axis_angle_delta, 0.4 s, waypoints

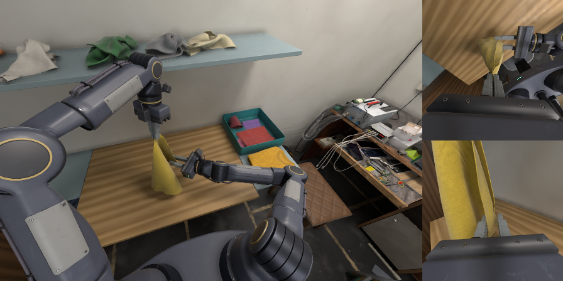R 495 25 988, 60 78 -18, 79 -61 0, 22. L 478 60 1180, -15 15 -98, -69 -72 0, 2. Base. Camera 50 -23 1570, 65 -19 -73, -28 -96 0

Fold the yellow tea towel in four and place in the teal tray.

right position: 0.4 0.2 0.0; rotation: 0.46 0.76 0.46 0.1; gripper: 1.6
left position: 0.0 0.0 0.0; gripper: 0.2
base: 0.0 0.0 0.0
